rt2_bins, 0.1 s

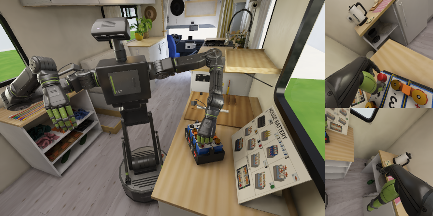R 381 -210 382, 0 -1 -100, 92 39 0, 96, tips 15 -12 123, 21 106 124, 4 106 125, -13 107 122, -28 104 102. L 420 351 136, 0 0 -100, -75 67 0, 20, tips 15 -22 125, 15 -71 126, 7 -44 74, -10 -40 66, -21 -39 60. Base. Camera 915 86 726, -82 12 -56, 19 98 -7

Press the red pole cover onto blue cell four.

0 128 128 128 128 128 128 0 128 128 128 128 128 128 128 128 128 128 128 128 128 128 128 128 128 128 128 128 128 202 128 128 128 128 128 128 128 128 128 128 128 128 128 128 128 128 128 128
